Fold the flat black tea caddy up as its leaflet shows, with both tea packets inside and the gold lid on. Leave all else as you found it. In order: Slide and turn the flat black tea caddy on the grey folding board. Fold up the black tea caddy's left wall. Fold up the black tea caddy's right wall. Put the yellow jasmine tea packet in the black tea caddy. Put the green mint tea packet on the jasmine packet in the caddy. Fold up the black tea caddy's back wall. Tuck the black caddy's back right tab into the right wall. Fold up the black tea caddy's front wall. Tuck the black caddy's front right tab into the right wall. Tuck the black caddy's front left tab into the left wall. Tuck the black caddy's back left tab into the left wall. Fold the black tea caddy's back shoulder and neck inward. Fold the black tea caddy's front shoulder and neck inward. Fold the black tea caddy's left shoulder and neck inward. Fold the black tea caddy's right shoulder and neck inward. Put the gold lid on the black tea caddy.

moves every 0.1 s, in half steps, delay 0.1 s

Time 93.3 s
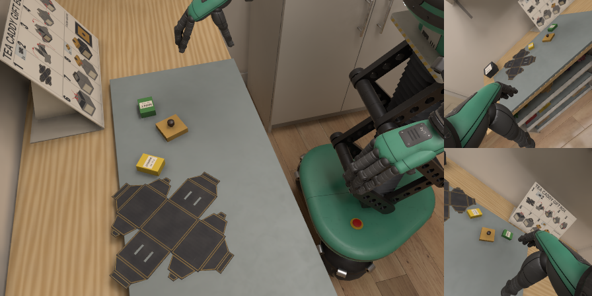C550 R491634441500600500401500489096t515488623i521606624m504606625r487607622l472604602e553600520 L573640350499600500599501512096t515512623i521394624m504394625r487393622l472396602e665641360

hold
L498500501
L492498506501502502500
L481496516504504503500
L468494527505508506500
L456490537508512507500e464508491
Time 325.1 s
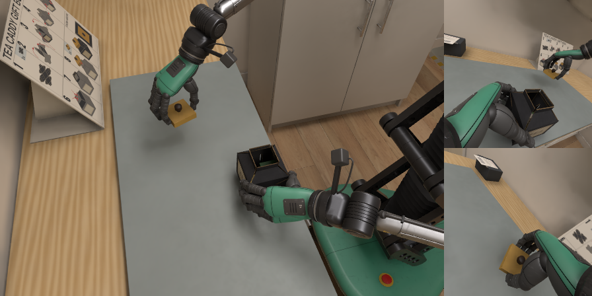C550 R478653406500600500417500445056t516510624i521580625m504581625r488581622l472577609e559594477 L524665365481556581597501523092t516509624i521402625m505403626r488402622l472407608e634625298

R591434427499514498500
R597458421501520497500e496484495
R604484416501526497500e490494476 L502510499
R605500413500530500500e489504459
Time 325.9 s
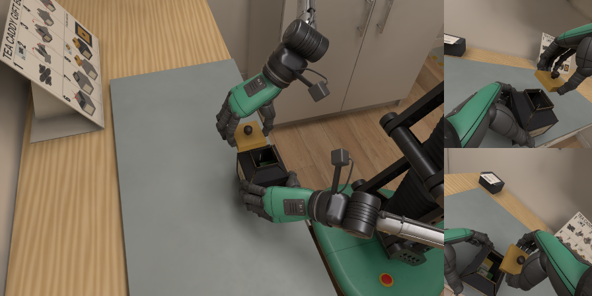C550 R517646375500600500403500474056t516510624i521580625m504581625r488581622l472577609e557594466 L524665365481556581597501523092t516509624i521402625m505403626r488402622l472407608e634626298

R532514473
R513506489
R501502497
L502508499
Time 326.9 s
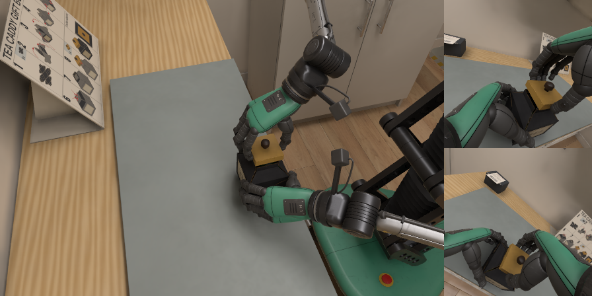C550 R522649371501600500403501474056t516510624i521580625m504581625r488581622l472577609e557596463 L524665365481556581597501523092t516509624i521402625m505403626r488402622l472407608e634625298

R501512497
R499512498
R498514501
R498512501
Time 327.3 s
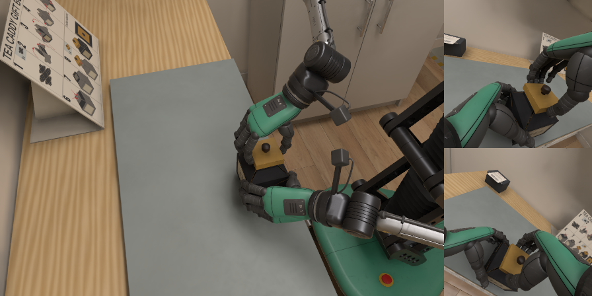C550 R522651371500600500403500474056t516510624i521580625m504581625r488581622l472577609e557597462 L524665365481556581597501523092t516509624i521402625m505403626r488402622l472407608e634625298

R498512501
R500512500
R500512500
R500510500
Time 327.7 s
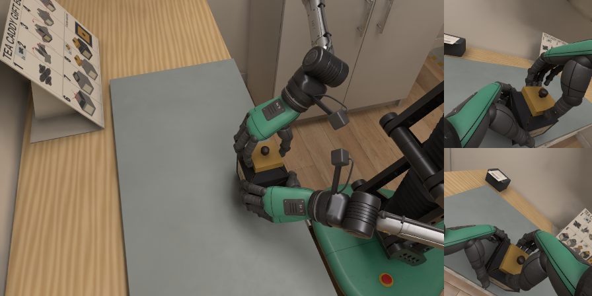C550 R522654371501600500403501474056t516510624i521580625m504581625r488581622l472577609e558598462 L524665365481556581597501523092t516509624i521402625m505403626r488402622l472407608e634625298

Lt497483503i500508502r500503501
hold
R499500498
hold
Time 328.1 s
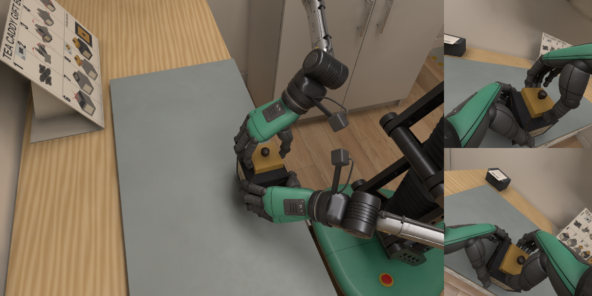C550 R522654371500600500403500474056t516510624i521581625m504581625r488581622l472577609e558598462 L524665365480556581597501523091t516508624i521401625m505403626r488402623l472407608e634625298

Li499510502r500501500
R498500501
hold
hold
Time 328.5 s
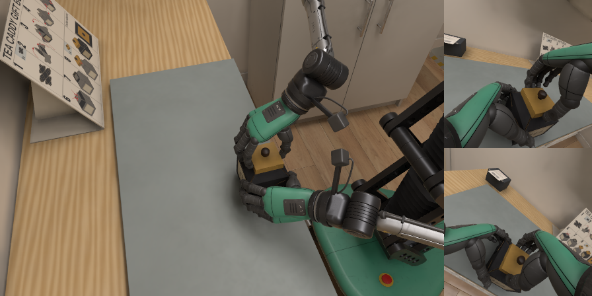C550 R522654371500600500403500474057t516510624i521581625m504581625r488581622l472577609e558598462 L524665365480556581597501523091t516508624i521401625m505403626r488402622l472407608e635625298

Rt499513499i499493499m500497499r500498500 Lt498487502i499508501m499507500
Rt500505500i500497500m500499500r500499500 Lt499494501i500503501m500503500r500501500
Rt500499500i500501500m500501500r500501500 Lt500501500i500499500m500499500r500499500
Rt500499500m500501500l500501500 Lt500502499i500498500l500499500
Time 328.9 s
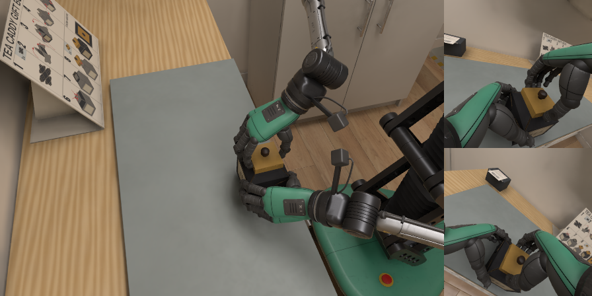C550 R522654371500600500403500474058t516509624i521581625m504581625r488581622l472577609e558598462 L524665365480556581597501523091t516508624i522401625m505402626r488402622l472407608e634625298

Rt500499500i500502500m500502500r500502500l500503500 Lt499502499i499499500m500498500r500498500l500498499
Rt500498500i500502500m500502500r500503500l500504500 Lt499501499i499499501m500498500r500497500l500498499
Rt500496500i500505500m500505500r500506500l500506500 Lt499505497m500495500r500494500l500496498
Rt500491500i500510500m500510500r500510500l500513499 Lt500510495i500487494m500485495r500487495l499488494
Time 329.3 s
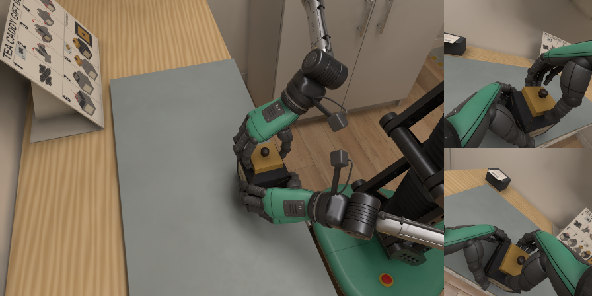C550 R522654371501600500403501474062t516507624i521583625m504584625r488584622l472580609e558598462 L525666365481556581597500523096t515511623i521397625m505400626r488399622l473407608e634626298

Ri500511500m500511500r500511500l500514497 Lt499512494i500486493l500487493
Lt497508496i500490494m499490495r500490495l499484490
Rl500504498 Lt500503499i500497498
Lt503499501
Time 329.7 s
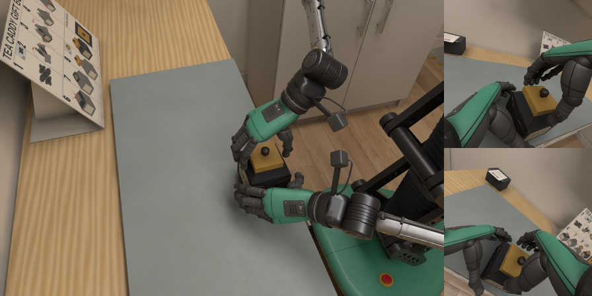C550 R522654371501600500403501474082t516498624i521595626m504595625r488595622l473592608e558598462 L525666365481556581597500523096t514523617i521385619m504386621r488386617l473394601e634626298

R500498500 Lt503498501l500496497
R500472500 Lt503499500l500497497
R499438503 Lt499500500
R493424523497496499500
